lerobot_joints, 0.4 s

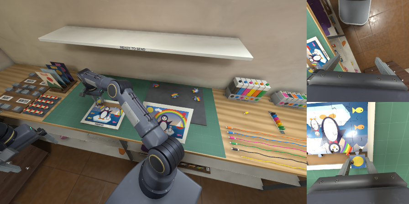R joints 7 69 12 30 -32 82 65, 683 -272 44, -1 0 -100, 89 46 -1, 44. L joints -25 23 3 89 -19 78 33, 437 89 240, 0 0 -100, 0 100 0, 110. Torso joints 483. Base. Head -53 49. Camera 21 -63 675, 39 -53 -75, -80 -60 0
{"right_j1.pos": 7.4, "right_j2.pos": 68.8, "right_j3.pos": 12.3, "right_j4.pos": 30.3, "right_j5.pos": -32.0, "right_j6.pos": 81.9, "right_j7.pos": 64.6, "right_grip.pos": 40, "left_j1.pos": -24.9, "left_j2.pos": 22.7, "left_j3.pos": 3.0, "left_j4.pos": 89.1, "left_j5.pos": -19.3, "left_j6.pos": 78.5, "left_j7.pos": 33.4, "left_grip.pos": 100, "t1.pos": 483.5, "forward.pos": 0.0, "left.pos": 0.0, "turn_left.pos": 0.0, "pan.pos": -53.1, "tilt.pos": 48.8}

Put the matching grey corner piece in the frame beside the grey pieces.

{"right_j1.pos": 6.5, "right_j2.pos": 71.7, "right_j3.pos": 12.0, "right_j4.pos": 25.6, "right_j5.pos": -31.8, "right_j6.pos": 82.9, "right_j7.pos": 65.5, "right_grip.pos": 32, "left_j1.pos": -24.9, "left_j2.pos": 22.8, "left_j3.pos": 3.0, "left_j4.pos": 89.1, "left_j5.pos": -19.3, "left_j6.pos": 78.5, "left_j7.pos": 33.4, "left_grip.pos": 100, "t1.pos": 483.5, "forward.pos": 0.0, "left.pos": 0.0, "turn_left.pos": 0.0, "pan.pos": -53.1, "tilt.pos": 48.8}
